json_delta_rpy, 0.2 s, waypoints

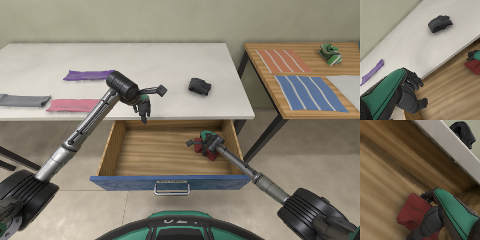R 498 -126 631, -1 0 -100, 100 0 -1, 96, tips 15 -10 123, 21 102 125, 4 104 125, -12 104 122, -28 103 103. L 482 139 889, -21 0 -98, -98 0 21, 30, tips 15 -24 125, 21 -70 126, 4 -70 125, -12 -70 122, -28 -72 109. Base. Head 0 49. Camera 104 0 1359, 61 0 -79, 0 -100 0

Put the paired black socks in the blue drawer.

{"right": {"position": {"x": 0.1, "y": 0.0, "z": 2.8}, "thumb": {"thumb_x": 0.0, "thumb_y": -1.6, "thumb_z": -0.5}, "index": {"index_x": 0.0, "index_y": 3.5, "index_z": -1.4}, "middle": {"middle_x": 0.0, "middle_y": 1.5, "middle_z": -0.5}, "ring": {"ring_x": 0.0, "ring_y": 1.6, "ring_z": 0.0}, "little": {"little_x": 0.0, "little_y": 1.6, "little_z": -1.0}}, "left": {"position": {"x": 0.2, "y": 0.0, "z": 0.3}, "rotation": {"roll": 0.0, "pitch": -0.5, "yaw": 0.0}, "thumb": {"thumb_x": 0.0, "thumb_y": -0.1, "thumb_z": 0.0}, "middle": {"middle_x": 0.0, "middle_y": -0.5, "middle_z": -0.1}, "ring": {"ring_x": 0.0, "ring_y": -0.1, "ring_z": 0.0}}}
